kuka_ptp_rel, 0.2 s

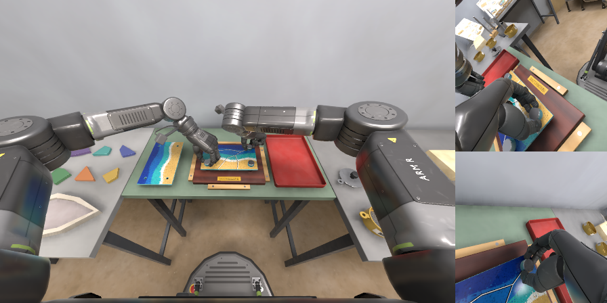R joints 92 16 -100 88 60 -100 122, 533 -92 67, -1 0 -100, 63 -78 0, 20, tips 16 28 125, 24 63 125, 6 62 126, -10 40 66, -22 39 59. L joints 91 35 -98 88 123 -63 -67, 451 78 68, 0 0 -100, 32 95 0, 19, tips 15 -28 125, 24 -63 126, 6 -62 126, -10 -41 66, -21 -39 60. Torso joints 299. Base. Head 0 46. Camera 91 0 528, 66 0 -75, 0 -100 0

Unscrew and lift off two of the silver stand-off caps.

R: PTP_REL {A1 1.27, A2 3.93, A3 -1.57, A4 5.55, A5 -3.16, A6 7.34, A7 -9.33}
R: GRIP(3.2)
R: SET_thumb({thumb_x 1.3, thumb_y 13.9, thumb_z -4.5})
R: SET_index({index_x -0.1, index_y -6.0, index_z -1.9})
R: SET_middle({middle_x 0.0, middle_y -5.4, middle_z -2.0})
R: SET_ring({ring_x 0.0, ring_y -0.1, ring_z -2.4})
R: SET_little({little_x 0.8, little_y 0.0, little_z -3.1})
L: PTP_REL {A1 2.81, A2 3.16, A3 -3.91, A4 6.46, A5 -4.59, A6 10.06, A7 15.53}
L: GRIP(3.1)
L: SET_thumb({thumb_x 0.8, thumb_y -13.2, thumb_z -2.9})
L: SET_index({index_x -1.6, index_y 5.9, index_z -0.8})
L: SET_middle({middle_x 0.0, middle_y 6.0, middle_z -1.8})
L: SET_ring({ring_x 0.0, ring_y -0.4, ring_z -2.5})
L: SET_little({little_x -0.2, little_y 0.0, little_z -3.1})
